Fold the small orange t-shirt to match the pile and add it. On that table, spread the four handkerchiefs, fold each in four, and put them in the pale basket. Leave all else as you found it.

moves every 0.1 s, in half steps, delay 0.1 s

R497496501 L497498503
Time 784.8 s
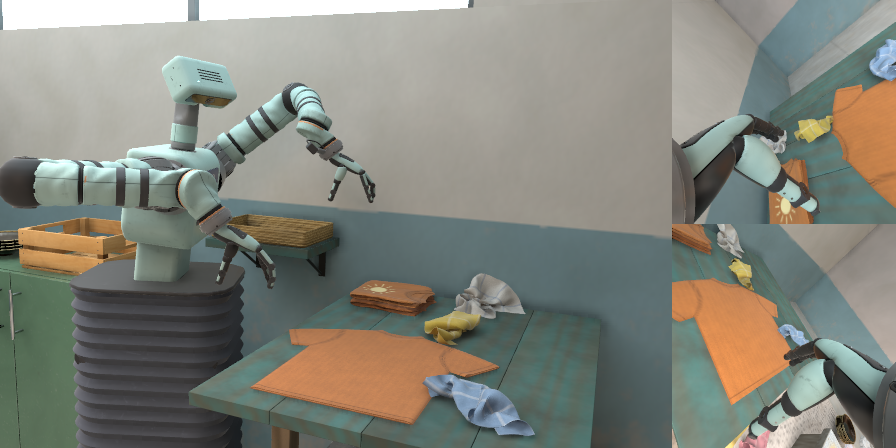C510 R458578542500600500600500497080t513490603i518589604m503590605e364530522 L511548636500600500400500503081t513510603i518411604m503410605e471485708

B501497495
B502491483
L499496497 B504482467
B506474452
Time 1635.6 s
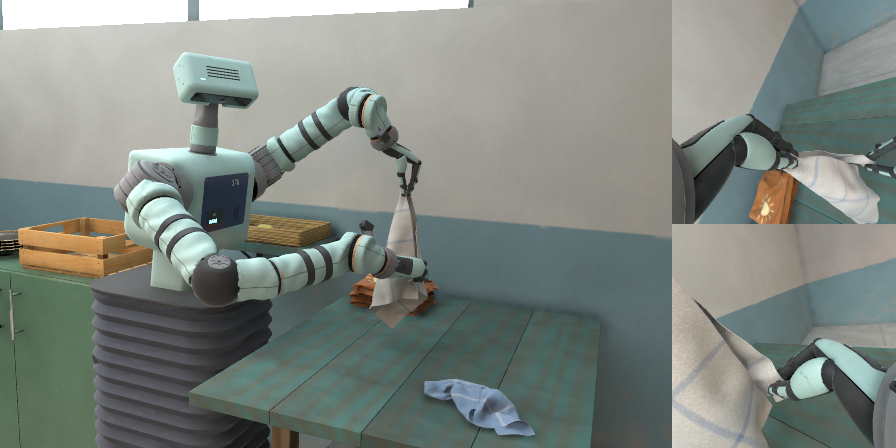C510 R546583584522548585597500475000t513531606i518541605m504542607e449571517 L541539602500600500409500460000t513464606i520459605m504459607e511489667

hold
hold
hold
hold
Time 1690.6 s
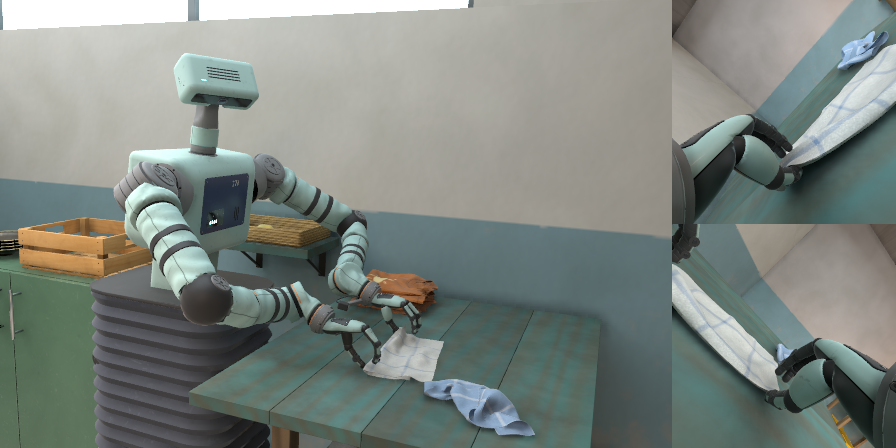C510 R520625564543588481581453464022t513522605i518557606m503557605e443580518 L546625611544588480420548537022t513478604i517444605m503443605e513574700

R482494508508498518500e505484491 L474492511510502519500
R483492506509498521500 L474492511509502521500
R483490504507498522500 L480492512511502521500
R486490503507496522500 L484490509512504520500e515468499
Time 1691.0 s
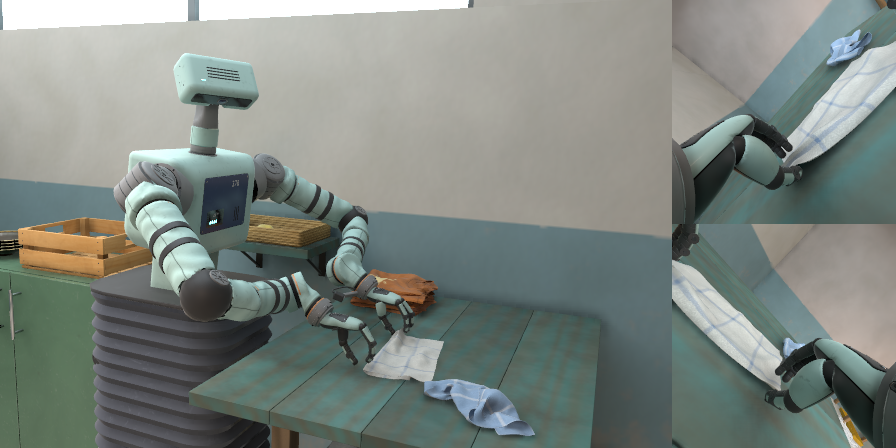C510 R516624565531594486587466463022t513522605i518557606m503557605e444577516 L540624614531594486415534541022t513478604i517444605m503443605e514570702

R491486501509496521500 L487484506510504519500
R492478499509496521500 L492478505511504521500
R493470497508494523500 L493472506511506521500
R493464495509494521500 L495464507510508519500
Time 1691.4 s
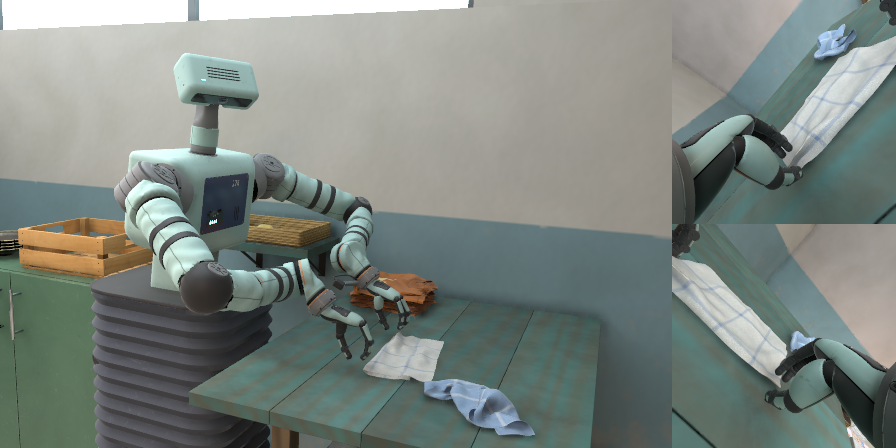C510 R514621566515599493592483465022t513522605i518557606m503557605e445571514 L538621615515599493413517546022t513478604i517444605m503443605e517562702

R496464494508494518500 L500462506510508519500
R502462488504492512500 L509462504506512513500
R509462478502488507500e499458480 L518462503503516508500
R517462468502488505500 L530460501502516505500
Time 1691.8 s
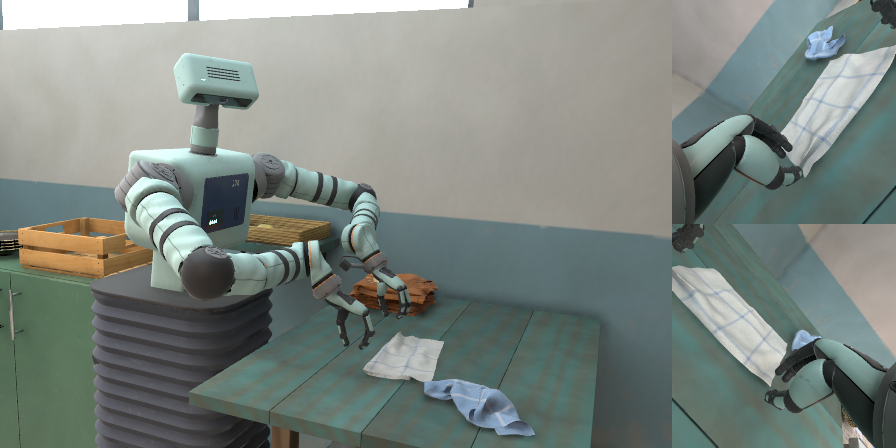C510 R514613563504600498595496470022t513522605i518557606m503557605e445563509 L539614617504600498416504554022t513478604i517444605m503443605e519553704

R525462463502490505500 L537462497503516503500
R525468465503490503500 L535468499503512503500
R518476471501494503500 L527476498501508503500
R508486484 L513486499500506500500
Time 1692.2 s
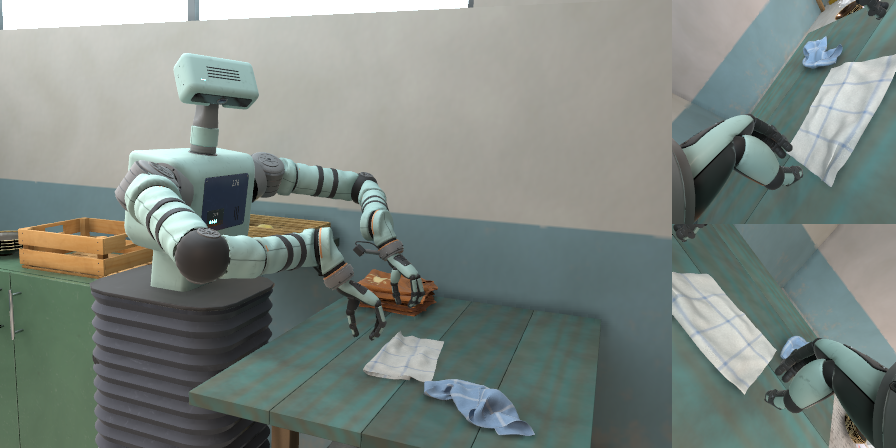C510 R519606556500600500598500478022t513522605i518557606m503557605e444556506 L546607616500600500422500562022t513478604i517444605m503443605e520546704

hold
L499496502
hold
hold
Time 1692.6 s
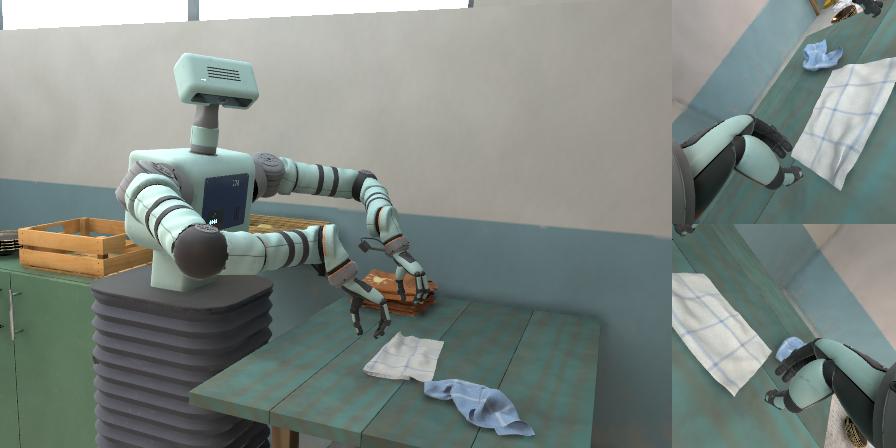C510 R520605554500600500598500478022t513522605i518557606m503557605e444556506 L548606616500600500423500564022t513478604i517444605m503443605e520546704

hold
hold
R499498502
hold
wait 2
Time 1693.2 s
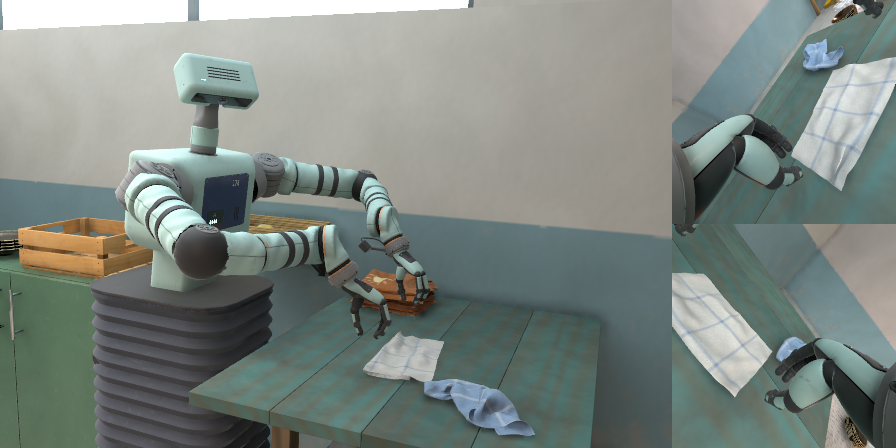C510 R520606555500600500598500478022t513522605i518557606m503557605e444556506 L548606616500600500423500564022t513478604i517444605m503443605e520546704

R496496494500498500500 L498498495500506500500t500506500i500494500m500494500
R492492486500496500500 L498498489500514500500t500512500i500488500m500488500
R490488481500494500500 L498498482500522500500
R487486478500492500500 L498498478500526500500
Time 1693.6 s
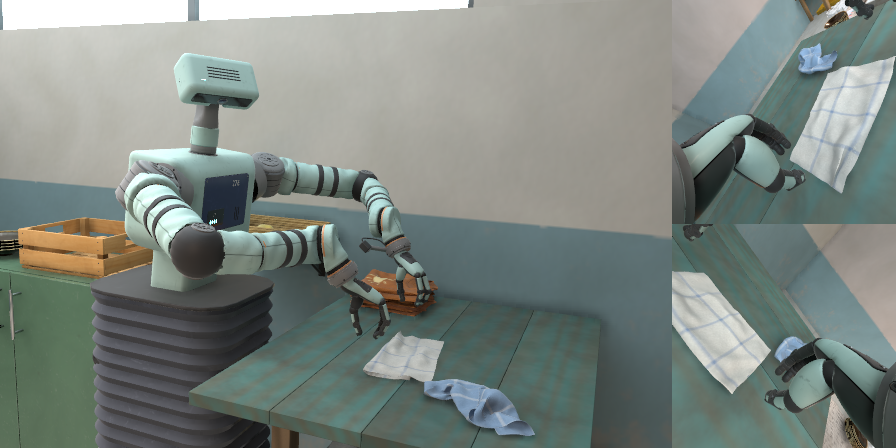C510 R519605552500600500598500481022t513522605i518557606m503557605e442555504 L548606614500600500430500571042t513487604i518434605m503433605e521546703

R488486476500492500500 L497500475500528500500
R490488475500492500500 L497502475498530499500
R490488477500492500500 L497504475498530499500e508498480
R489486479500494500500 L497506475500530500500
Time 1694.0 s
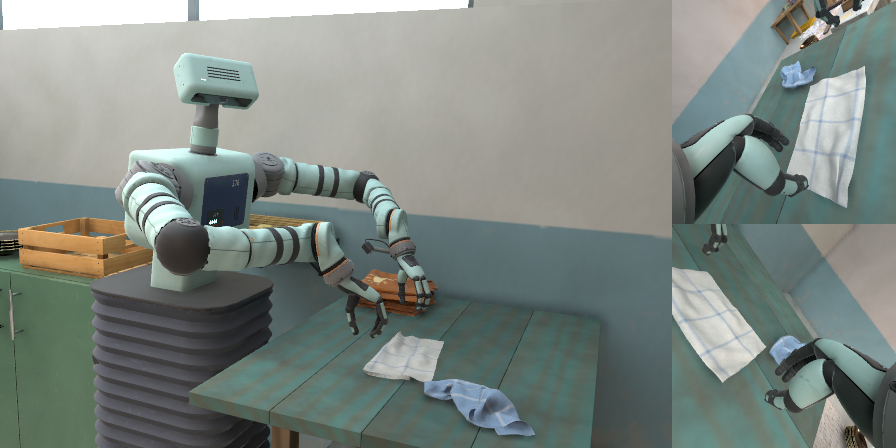C510 R517602547500600500599500487022t513522605i518557606m503557605e437552501 L548607608500600500447500585046t513490604i518432605m503431605e522546699

R489488479500494500500 L497506475501530498500
R491490479500492500500 L495506474498530499500
R491490479500492500500 L495506474498530499500
R491488479500492500500 L495506474500530500500
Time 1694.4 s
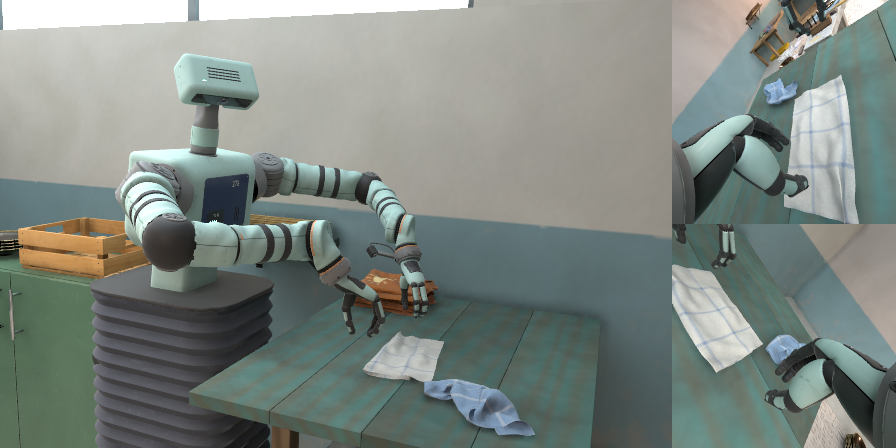C510 R515600542500600500600500493022t513522605i518557606m503557605e432550498 L547609602500600500469500595046t513490604i518432605m503431605e523547694

R492488482500492500500 L495508474500530500500
R494490483500492500500 L493508474498530499500
R494490483500492500500 L493510474498530499500
R491490484500492500500 L493514474500530500500
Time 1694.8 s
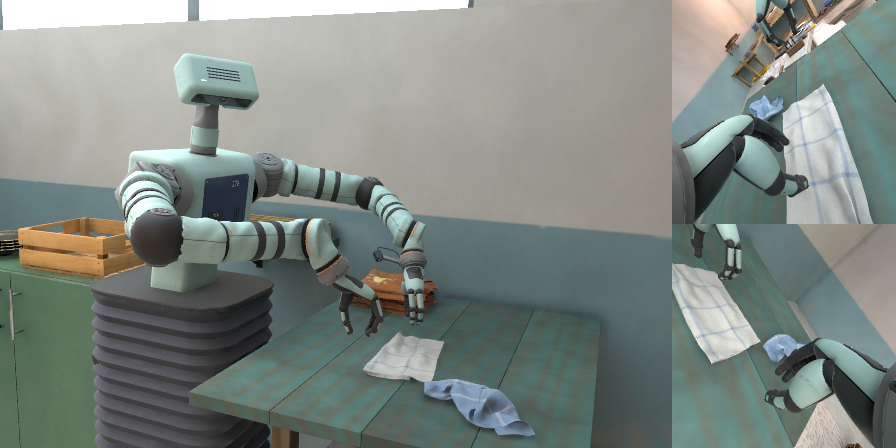C510 R514599537500600500600500499022t513522605i518557606m503557605e428548496 L546612596500600499492501600046t513490604i518432605m503431605e524551687

R493492484500492500500 L492516471498530499500
R495492485500492500500 L490516470498528499500
R495492485500490500500 L491518473499528497500
R494492487500492500500 L491518473499528497500
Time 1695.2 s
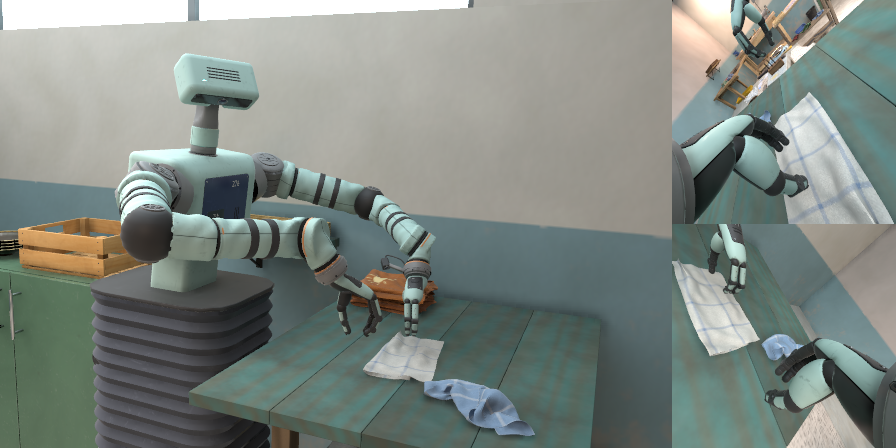C510 R513598534500600500600500506022t513522605i518557606m503557605e425546495 L545617589500600499515501599046t513490604i518432605m503431605e524557679

R495494490500494500500 L492514477498524499500
R496494494500494500500 L493510484500516500500
L496504494500508500500
hold
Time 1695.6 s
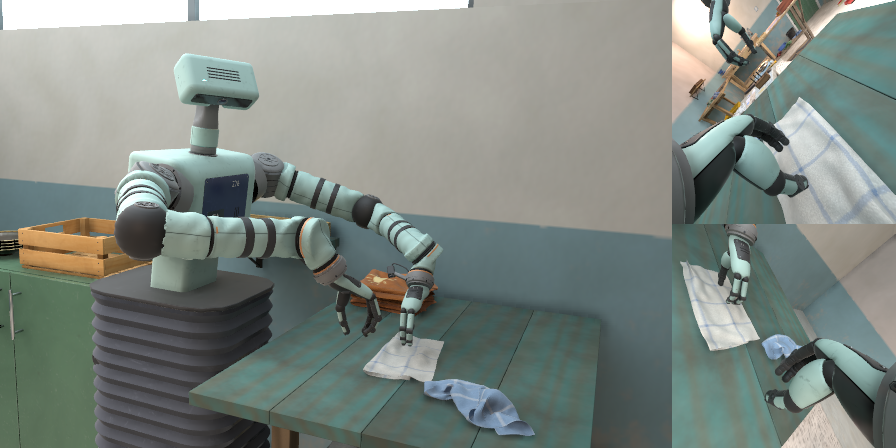C510 R512597532500600500599500510022t513522605i518557606m503557605e424545495 L544619585499600498528502596046t513490604i518432605m503431605e523561672

hold
hold
hold
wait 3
L497508501
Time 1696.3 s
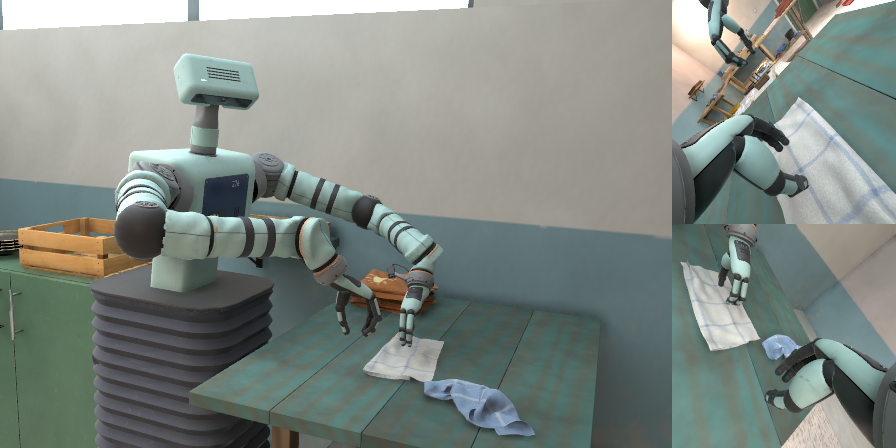C510 R512597532500600500599500510022t513522605i518557606m503557605e424545495 L544619585499600498528502596046t513490604i518432605m503431605e523561672

L497520501
L497526501
L498526499
L497524501
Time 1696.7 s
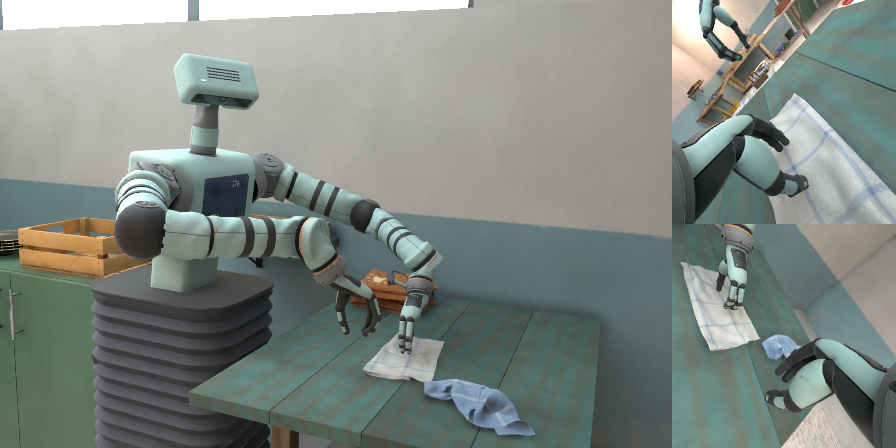C510 R512597532500600500599500510022t513522605i518557606m503557605e424545495 L543625585499600498528502596046t513490604i518432605m503431605e521564671

L499518504
L497508501
L497502501
hold
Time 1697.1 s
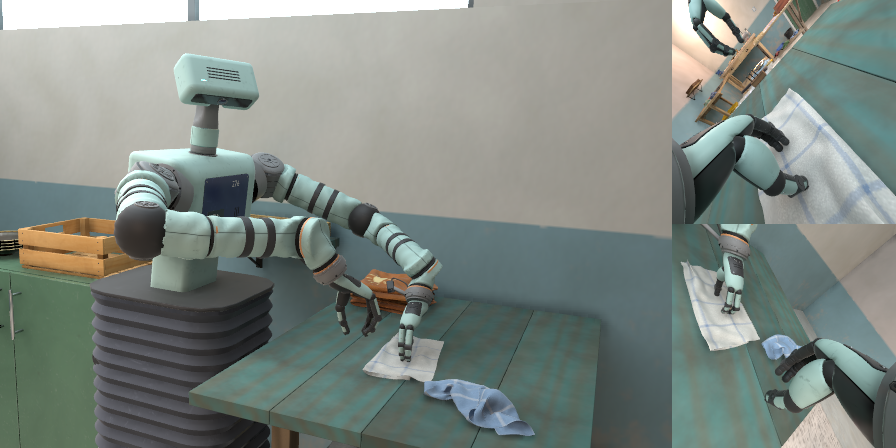C510 R512597532500600500599500510022t513522605i518557606m503557605e424545495 L543628585500600498528502596047t513490604i518432605m503431605e520566670

hold
Lt500494500i500505500m500505500
hold
Li500505500m500505500
Lt500495500i500505500m500505500
